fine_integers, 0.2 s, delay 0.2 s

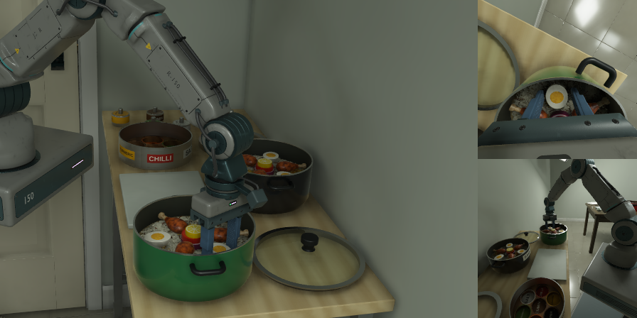R 621 -141 78, 0 1 -100, -48 -88 0, 51. Base. Camera 886 -1059 668, -23 89 -39, 96 28 7
62078,-14107,7841,-30398,7760,83,5076,0,0,0

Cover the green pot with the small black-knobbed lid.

64689,-11184,13921,-30398,7757,52,5076,-5,0,2
